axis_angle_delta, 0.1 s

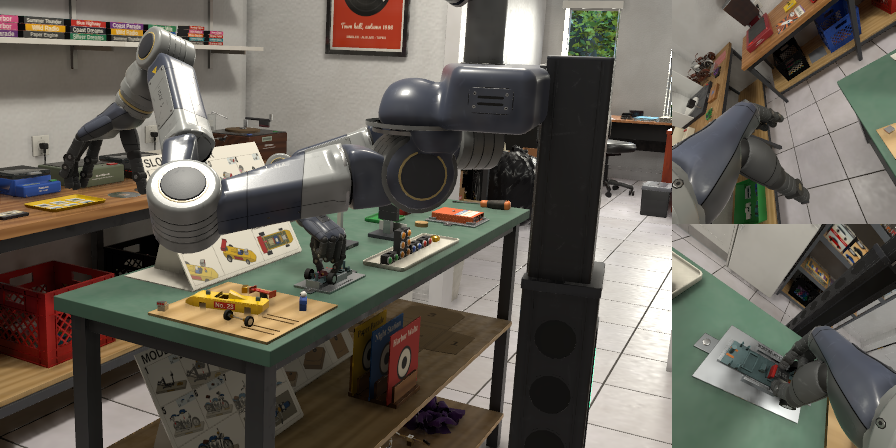R 393 -325 34, 0 -3 -100, -98 19 0, 8, tips 15 30 124, 16 61 125, 7 45 62, -10 43 56, -22 42 51. L 585 176 276, 0 0 -100, -100 0 0, 96, tips 15 12 123, 21 -106 124, 4 -106 125, -13 -107 122, -28 -104 102. Base. Camera -180 1237 499, 33 -92 -21, -94 -34 4

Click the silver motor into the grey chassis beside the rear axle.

right position: 0.0 -0.1 -0.1; rotation: -0.97 0.17 0.17 0.1; gripper: 1.1; thumb: 0.0 -0.3 0.0; index: 0.0 0.3 0.0; middle: 0.0 0.0 0.0; ring: 0.0 0.0 0.0; little: 0.0 0.0 0.0
left position: 0.0 0.0 0.0
base: 0.0 0.0 0.0
